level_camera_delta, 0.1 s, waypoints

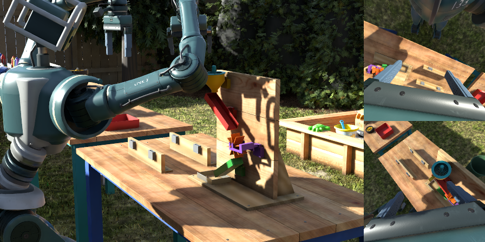R 28 113 1773, 7 80 59, 100 -5 -5, 110. L -214 123 1825, -1 100 0, -61 -1 80, 110. Base. Camera 594, 0 19 98, 100 1 0

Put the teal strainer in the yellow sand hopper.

done
